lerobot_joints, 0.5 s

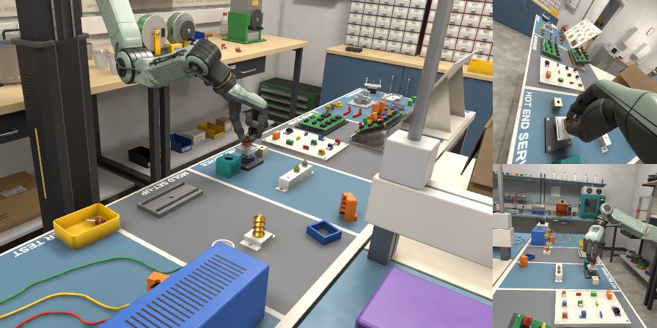R joints 28 28 83 37 -93 -59, 666 -156 968, 4 4 -100, 77 64 6, 5, tips 19 43 149, 31 67 150, 8 66 150, -13 49 71. Torso joints 728. Camera 1037 -1266 1412, -29 86 -41, 94 34 6
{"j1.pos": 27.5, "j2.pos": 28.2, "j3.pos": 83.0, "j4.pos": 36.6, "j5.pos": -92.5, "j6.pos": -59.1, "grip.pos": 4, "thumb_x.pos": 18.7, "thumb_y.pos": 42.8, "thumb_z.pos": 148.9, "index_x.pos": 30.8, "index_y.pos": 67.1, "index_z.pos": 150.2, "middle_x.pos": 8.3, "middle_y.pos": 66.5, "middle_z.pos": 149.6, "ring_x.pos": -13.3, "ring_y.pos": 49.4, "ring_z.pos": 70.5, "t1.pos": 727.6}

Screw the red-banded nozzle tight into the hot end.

{"j1.pos": 20.4, "j2.pos": 17.6, "j3.pos": 100.0, "j4.pos": 11.4, "j5.pos": -78.8, "j6.pos": -15.8, "grip.pos": 0, "thumb_x.pos": 21.6, "thumb_y.pos": 57.9, "thumb_z.pos": 143.9, "index_x.pos": 29.0, "index_y.pos": 59.1, "index_z.pos": 147.4, "middle_x.pos": 7.7, "middle_y.pos": 61.1, "middle_z.pos": 147.2, "ring_x.pos": -13.4, "ring_y.pos": 52.1, "ring_z.pos": 67.8, "t1.pos": 727.6}
